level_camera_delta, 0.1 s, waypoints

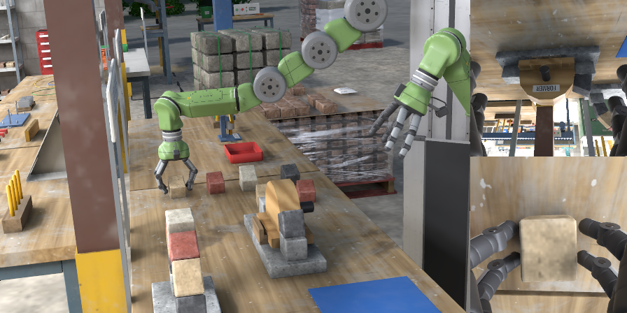R -218 620 1905, 0 100 0, -98 0 -22, 58, tips 18 -37 146, 18 37 146, -18 37 146, -18 -37 146. L 337 403 1491, -53 85 -2, 4 0 -100, 126, tips 19 74 147, 18 -74 147, -18 -75 147, -18 74 147. Base. Camera 652, -2 27 96, 100 6 0

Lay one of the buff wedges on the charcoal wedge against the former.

R499501501500500500491t500505500i500495500m500495500r500505500 L500500500500500499500t500501500i500500500m500500500r500500500 B501500500
